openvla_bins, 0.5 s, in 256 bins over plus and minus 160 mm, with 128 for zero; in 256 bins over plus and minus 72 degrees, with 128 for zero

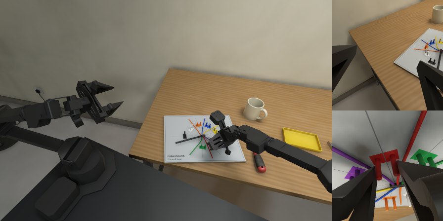R 213 146 821, -26 34 90, -86 35 -37, 23. L -181 -51 650, 64 -23 73, 58 77 -26, 66. Camera 1511, 0 -72 -69

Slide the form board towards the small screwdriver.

143 152 103 129 127 128 48 128 128 128 128 128 128 255
